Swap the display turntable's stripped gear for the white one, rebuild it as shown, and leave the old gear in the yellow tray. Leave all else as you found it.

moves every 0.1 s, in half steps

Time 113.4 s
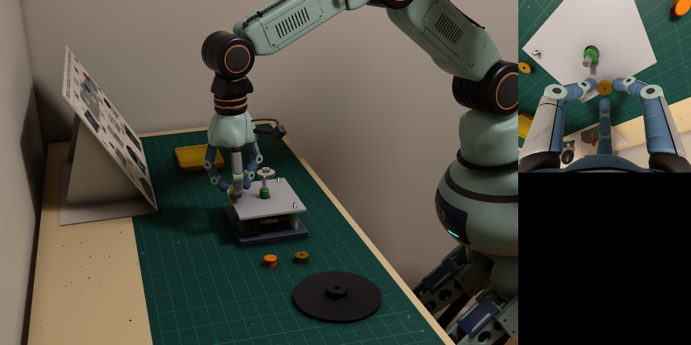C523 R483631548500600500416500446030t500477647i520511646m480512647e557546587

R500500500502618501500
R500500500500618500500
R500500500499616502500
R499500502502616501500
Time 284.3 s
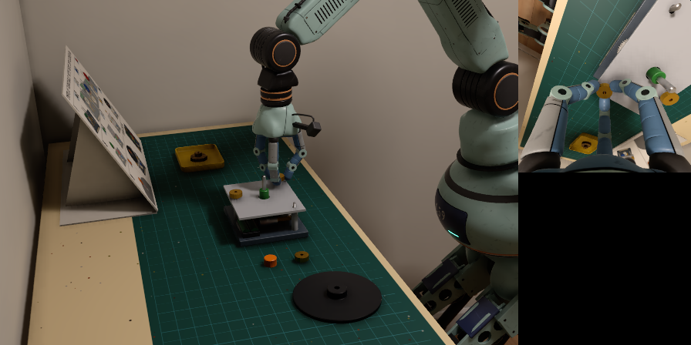C523 R503634565500600500402500481019t500483647i515509646m485509646e572530598

R500500500500620500500
R500500500500616500500
R500498500502620501500
R501500498502618501500
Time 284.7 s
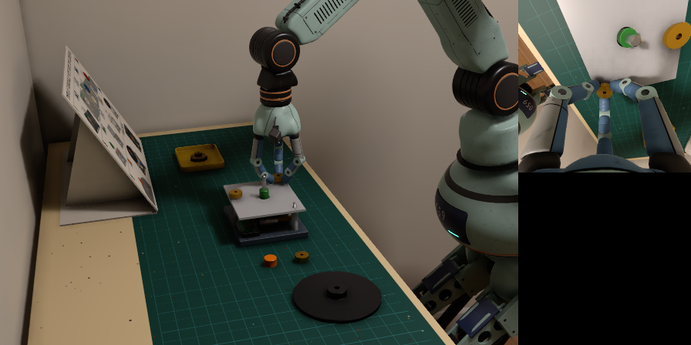C523 R503634565500600500416500555019t500483647i515509646m485509646e572530598

R501500498502620501500
R500500500500618500500m517487489
R500500500500616500500
R501500498502618501500
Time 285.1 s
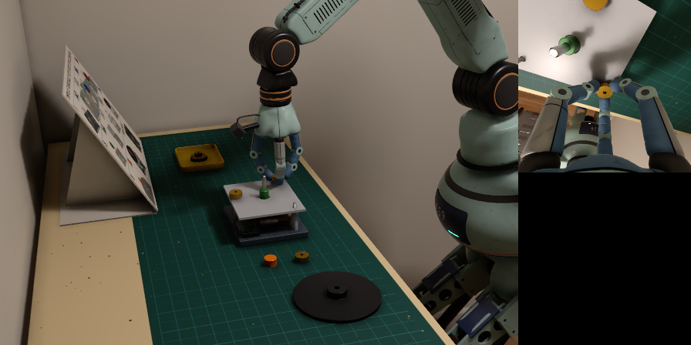C523 R503634565500600500501500600018t500483647i515509647m485509646e572530598

R501500498502620501500t500512494i485492492m513490492
R501500498500620500500t500504499i495497498m505496498
R501500498500610500500t500499500i501500500m499501500
R500500500500570500500t500497500i502502500m497501500
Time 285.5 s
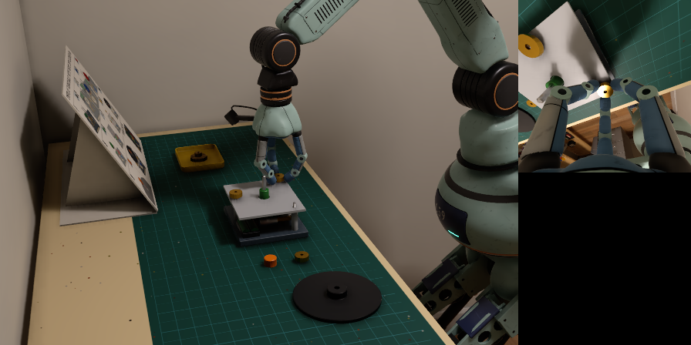C523 R503634565500600499574501567022t500482647i518509647m484510646e572530598

R500500500t500495500i503502500m495502500
Ri502502499
Rm498501500
R500500500500492500500
